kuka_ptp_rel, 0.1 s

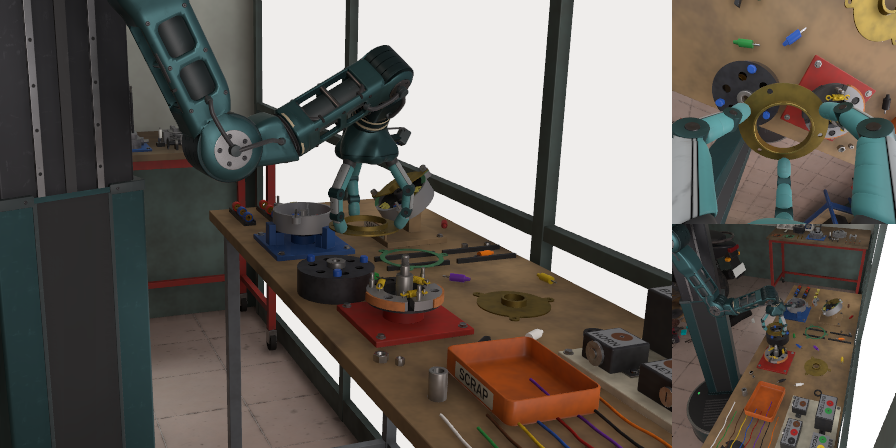R joints -74 17 100 41 -105 115, 122 399 146, 0 0 -100, 90 -43 0, 92, tips 0 -53 153, 47 27 152, -48 28 152. Torso joints 811. Base. Camera 1032 -524 480, -70 66 -26, 68 73 2

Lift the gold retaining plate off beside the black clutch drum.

PTP_REL {A1 -3.07, A2 0.08, A3 -1.12, A4 -0.32, A5 0.91, A6 -0.28}
GRIP(77.3)
